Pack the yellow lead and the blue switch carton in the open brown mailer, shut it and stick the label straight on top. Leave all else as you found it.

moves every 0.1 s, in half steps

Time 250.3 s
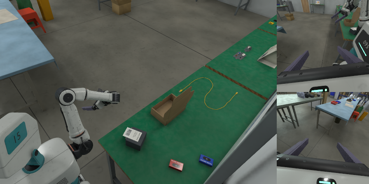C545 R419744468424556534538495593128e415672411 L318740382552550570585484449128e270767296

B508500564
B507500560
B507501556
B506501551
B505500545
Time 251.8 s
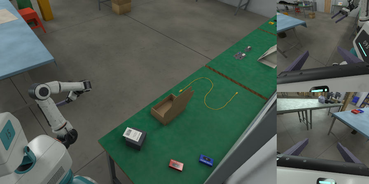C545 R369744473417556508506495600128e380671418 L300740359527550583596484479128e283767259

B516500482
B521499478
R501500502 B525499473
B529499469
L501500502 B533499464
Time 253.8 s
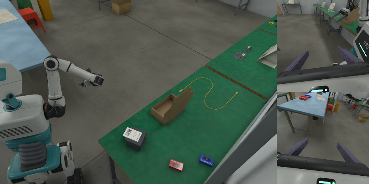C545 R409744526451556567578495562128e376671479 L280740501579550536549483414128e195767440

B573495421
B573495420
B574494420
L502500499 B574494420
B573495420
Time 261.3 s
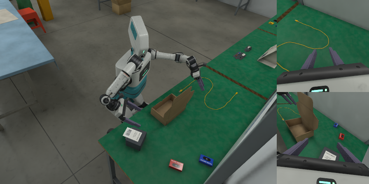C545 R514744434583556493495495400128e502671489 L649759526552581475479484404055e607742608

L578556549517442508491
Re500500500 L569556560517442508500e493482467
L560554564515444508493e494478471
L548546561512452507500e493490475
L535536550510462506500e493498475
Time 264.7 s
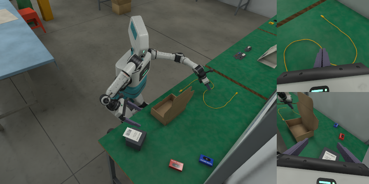C545 R514744434583556494496495400128e502671489 L673778547560580495508488401002e607746615

L475382499480538474500
L473382499480538472500
L470380498480540472500
L470378498480540472500
L470378498480538472500
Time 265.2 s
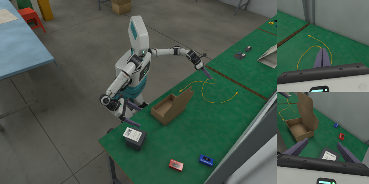C545 R514744434583556493496495400128e502671489 L666749547570560461471474408002e605743638

L468378499480538472500
L466378499480540472500
L466378499480540472500
L465380500480540472500
L465380502480538472500
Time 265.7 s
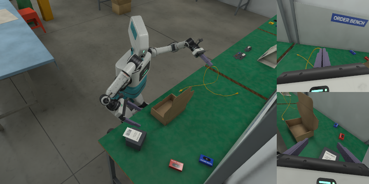C545 R514744434583556493496495400128e502671489 L656712547559529425430472434002e600741652

L463378502477538471500e490494524
L461380503477538471500
L462380505479540471500
L459380503480540472500
L458380506480538472500
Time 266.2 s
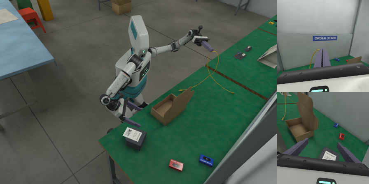C545 R514744434583556493496495400128e502671488 L645678548530499405406484470002e600739651

L458382506480536472500
L456390500482534474500
L456400492486528479500
L455414480490516486500
L453426467494506493500
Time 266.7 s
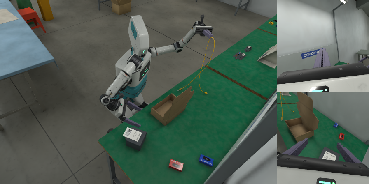C545 R514744434583556493495495400128e502671488 L634652547505484401400499495002e605730636

L451434460498502499500
L453438457
L453438457
L453438459
L453438459
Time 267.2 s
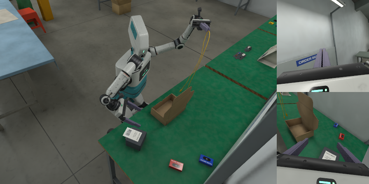C545 R514744434583556493495495400128e502671488 L619633534504483402400500496002e603715627

L453438457
L453440457
L453442457
L451454453
L448468450
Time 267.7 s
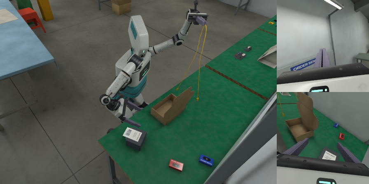C545 R514744434583556493495495400128e502671488 L606618522504483402400500496002e596700617

L448482448
L447494446
L445500445
L445500445
L447498446
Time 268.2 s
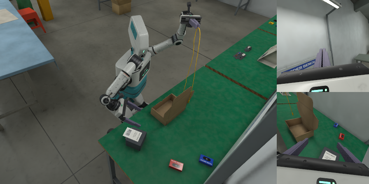C545 R514744434583556493496495400128e502671488 L592617508504483402400500496002e592695610

L450500450
L456500454
L460500461
L467500470
L471502473
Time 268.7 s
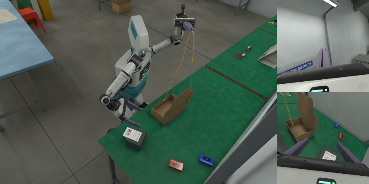C545 R514744434583556493496495400128e502671488 L580617496504483402400500496002e588691603

L472500475
L471500473
L477500477
L482500482
L492498492
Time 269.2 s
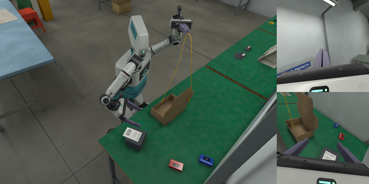C545 R514744434583556493496495400128e502671488 L573617490504483402400500496002e584689599

hold
L500500500
hold
hold
hold
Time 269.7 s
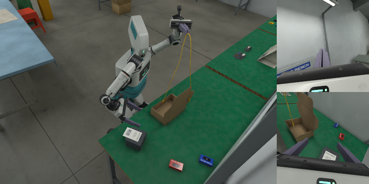C545 R514744434583556493496495400128e502671488 L573617490504483402400500496002e584689599

hold
hold
hold
hold
hold
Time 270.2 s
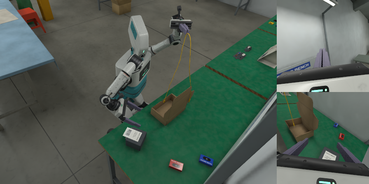C545 R514744434583556493496495400128e502671488 L573617490504483402400500496002e584689599

hold
hold
hold
hold
hold
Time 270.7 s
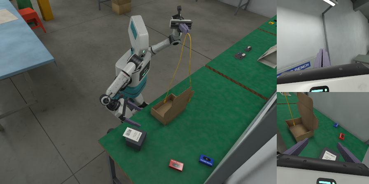C545 R514744434583556493496495400128e502671488 L573617490504483402400500496002e584689599

hold
hold
hold
hold
hold
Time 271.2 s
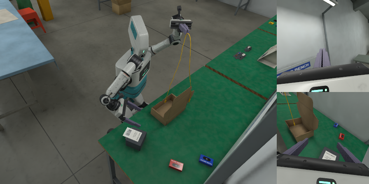C545 R514744434583556493496495400128e502671488 L573617490504483402400500496002e584689599

hold
hold
hold
hold
hold
hold
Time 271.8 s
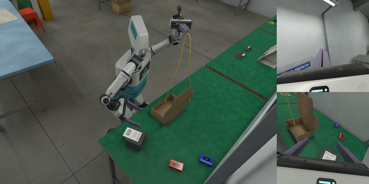C545 R514744434583556493496495400128e502671488 L573617490504483402400500496002e584689599

L516498512
L533498522
L544496529
L546496529
L551496533
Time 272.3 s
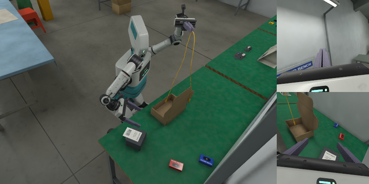C545 R514744434583556493496495400128e502671488 L580616494504483402400500496002e587691602

L559494539
L564494542
L569494545
L567496546
L564494549
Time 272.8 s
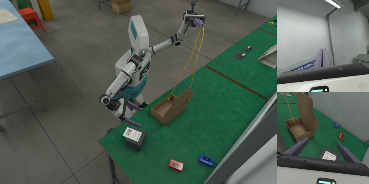C545 R514744434583556493496495400128e502671488 L599615507504483402400500496002e590694606

L558494550
L552496550
L544496552
L534496555
L525498553
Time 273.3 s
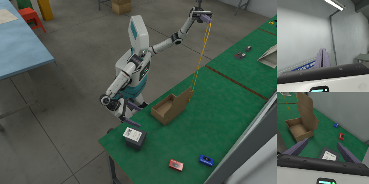C545 R514744434583556493496495400128e502671488 L613614521504483402400500496002e592694612

L520498550
L515500546
L508498542
L504500536
L505500532
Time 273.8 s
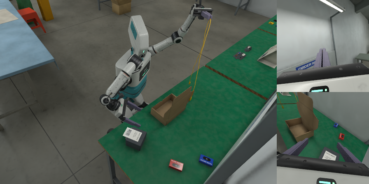C545 R514744434583556493496495400128e502671488 L616613533504482402400500496002e593695618

L504500520
hold
hold
hold
hold
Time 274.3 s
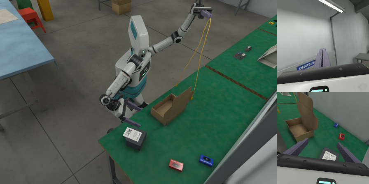C545 R514744434583556493496495400128e502671488 L617613536504483402400500496002e593695619

hold
hold
hold
hold
hold
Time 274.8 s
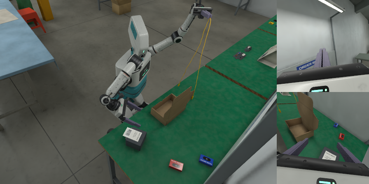C545 R514744434583556493496495400128e502671488 L617613536504483402400500496002e593695619

hold
hold
hold
hold
hold
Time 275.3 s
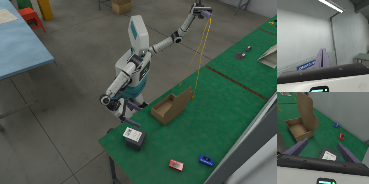C545 R514744434583556493496495400128e502671488 L617613536504483402400500496002e593695619

hold
hold
hold
hold
hold
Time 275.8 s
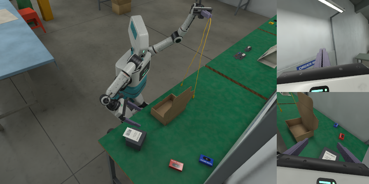C545 R514744434583556493496495400128e502671488 L617613536504483402400500496002e593695619

hold
hold
hold
hold
hold
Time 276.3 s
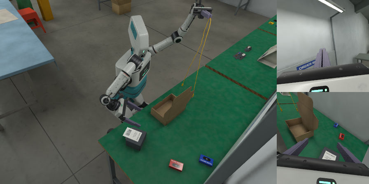C545 R514744434583556493496495400128e502671488 L617613536504483402400500496002e593695619

hold
hold
hold
hold
hold
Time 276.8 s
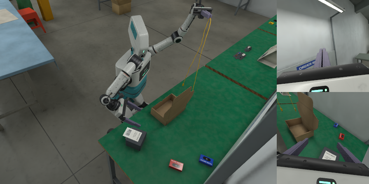C545 R514744434583556493496495400128e502671488 L617613536504483402400500496002e593695619

hold
hold
hold
hold
hold
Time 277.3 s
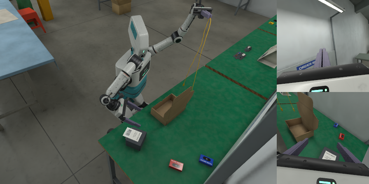C545 R514744434583556493496495400128e502671488 L617613536504483402400500496002e593695619

hold
hold
hold
hold
hold
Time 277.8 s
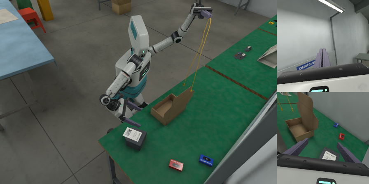C545 R514744434583556493496495400128e502671488 L617613536504483402400500496002e593695619

hold
hold
hold
hold
hold
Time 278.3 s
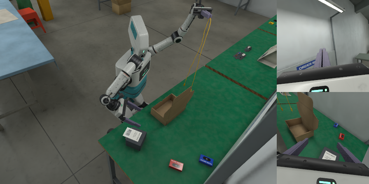C545 R514744434583556493496495400128e502671488 L617613536504483402400500496002e593695619

hold
hold
hold
hold
hold
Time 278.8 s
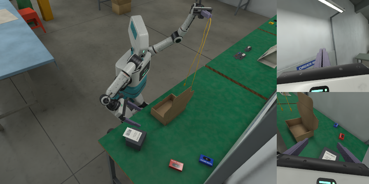C545 R514744434583556493496495400128e502671488 L617613536504483402400500496002e593695619

hold
hold
hold
hold
hold
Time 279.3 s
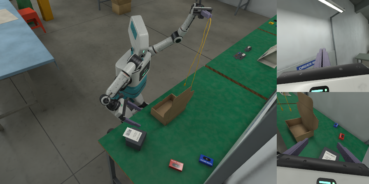C545 R514744434583556493496495400128e502671488 L617613536504483402400500496002e593695619

hold
hold
hold
hold
hold
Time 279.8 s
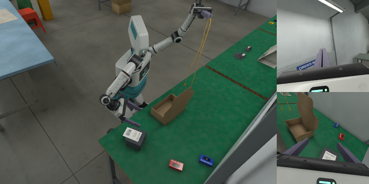C545 R514744434583556493496495400128e502671488 L617613536504483402400500496002e593695619

hold
hold
hold
hold
L492500494
L484502486
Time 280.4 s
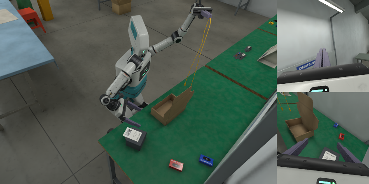C545 R514744434583556493496495400128e502671488 L616613536504483402400500496002e593695619

L478502479
L473502479
L471502477
L470502475
L467502472e498502486
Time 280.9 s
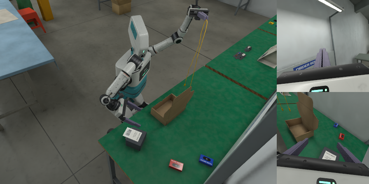C545 R514744434583556493496495400128e502671488 L609614530504483402400500496002e593696618

L464502467
L459502460
L455502452
L454504447
L451504445
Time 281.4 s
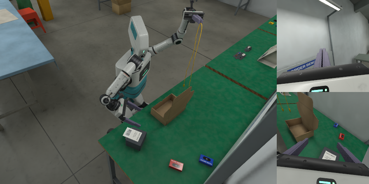C545 R514744434583556493496495400128e502671489 L597615518504483402400500496002e592695613

L451504443
L451504445
L452504447
L455504450
L463504456
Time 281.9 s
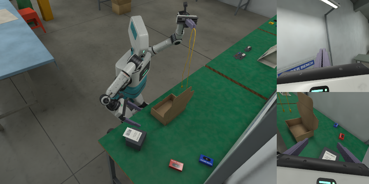C545 R514744434583556493496495400128e502671489 L584616503504483402400500496002e589692606

L469504463
L474502468
L477502471
L478504473
L478504473
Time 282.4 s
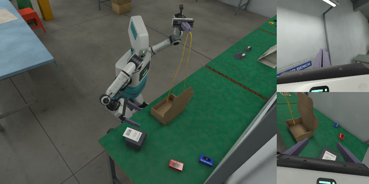C545 R514744434583556493496495400128e502671489 L576617494504483402400500496002e586690601

L481502476
L484502482
L493502490
hold
L500500500
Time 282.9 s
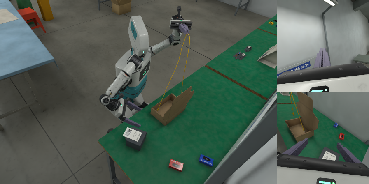C545 R514744434583556493496495400128e502671489 L573617489504483402400500496002e584689599

hold
hold
hold
hold
hold
